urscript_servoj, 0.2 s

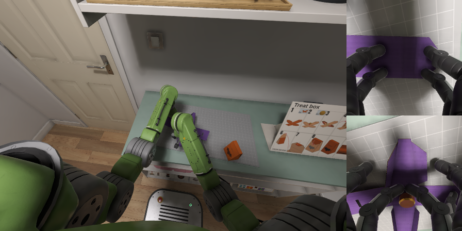R joints -34 -14 48 80 119 135 87, 444 0 837, 21 -6 -98, 28 96 0, 82, tips 18 -49 146, 18 49 146, -18 8 147, -18 -8 146. L joints -11 9 45 50 47 -130 -50, 562 100 821, 1 0 -100, 31 95 0, 51, tips 18 33 147, 18 -33 147, -18 -33 147, -18 33 147. Torso joints 685. Base. Camera 104 11 1523, 58 9 -81, 15 -99 0
servoj([-0.6001, -0.2406, 0.8360, 1.4040, 2.0844, 2.3560, 1.5165]) # right
rq_move(88) # right
set_thumb([0.018, -0.049, 0.146]) # right
set_index([0.018, 0.049, 0.146]) # right
set_middle([-0.018, 0.008, 0.147]) # right
set_ring([-0.018, -0.008, 0.146]) # right
servoj([-0.1985, 0.1642, 0.7787, 0.8669, 0.8199, -2.2645, -0.8667]) # left
rq_move(152) # left
set_thumb([0.018, 0.033, 0.147]) # left
set_index([0.018, -0.033, 0.147]) # left
set_middle([-0.018, -0.033, 0.147]) # left
set_ring([-0.018, 0.033, 0.147]) # left
set_torso([0.685])
set_base([0.000, 0.000, 0.0000])

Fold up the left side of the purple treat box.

servoj([-0.5939, -0.2235, 0.8052, 1.3976, 2.1055, 2.3220, 1.5355]) # right
set_ring([-0.018, -0.007, 0.147]) # right
servoj([-0.2011, 0.1615, 0.7699, 0.8691, 0.8113, -2.2540, -0.8706]) # left
rq_move(141) # left
set_index([0.018, -0.039, 0.148]) # left
set_middle([-0.018, -0.032, 0.147]) # left
set_ring([-0.018, 0.032, 0.147]) # left
set_base([0.000, 0.000, -0.0003])
